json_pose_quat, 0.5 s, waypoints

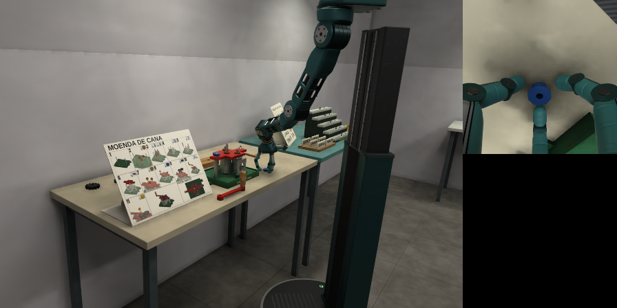R 220 -405 16, 0 0 -100, 57 82 1, 44, tips 0 -30 153, 26 15 153, -26 15 152. Base. Camera 508 1330 576, -5 -96 -27, -100 4 4
{"arm": {"position": [0.220, -0.405, 0.016], "rotation": [0.002, 0.299, 0.954, 0.003], "gripper": 0.044, "thumb": [0.000, -0.030, 0.153], "index": [0.026, 0.015, 0.153], "middle": [-0.026, 0.015, 0.152]}, "base": [0.000, 0.000, 0.000]}

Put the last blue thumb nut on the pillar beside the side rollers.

{"arm": {"position": [0.220, -0.405, 0.014], "rotation": [0.003, 0.300, 0.954, 0.002], "gripper": 0.021, "thumb": [0.000, -0.019, 0.152], "index": [0.016, 0.009, 0.151], "middle": [-0.016, 0.009, 0.151]}, "base": [0.000, 0.000, -0.001]}
